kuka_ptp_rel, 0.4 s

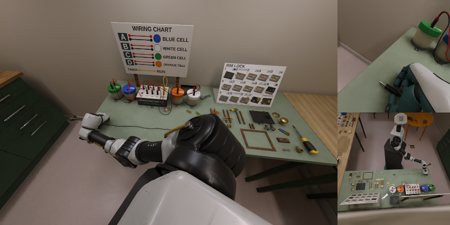R joints 39 -7 45 -37 -56 79, 659 -212 -4, 23 15 -96, 55 -84 0, 9, tips 17 29 106, 18 63 107, 6 44 74, -10 40 66, -21 39 59. Torso joints 409. Base. Head -60 50. Camera 35 -69 658, 32 -55 -77, -86 -51 1

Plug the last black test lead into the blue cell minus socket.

GRIP(3.5)
SET_thumb({thumb_x 0.0, thumb_y 5.3, thumb_z -0.1})
SET_index({index_x 0.6, index_y -5.3, index_z 0.0})
